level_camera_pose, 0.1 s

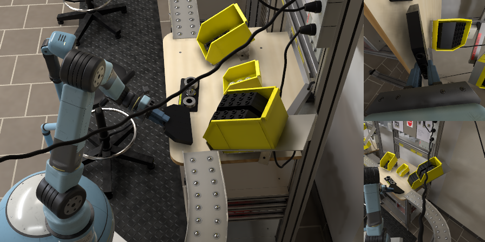R -91 1507 1336, 85 37 -36, 41 -91 3, 19. Camera 1579, -1 75 66, 100 1 0
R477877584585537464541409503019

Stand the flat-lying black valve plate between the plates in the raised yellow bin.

R480867583581547464553416509000
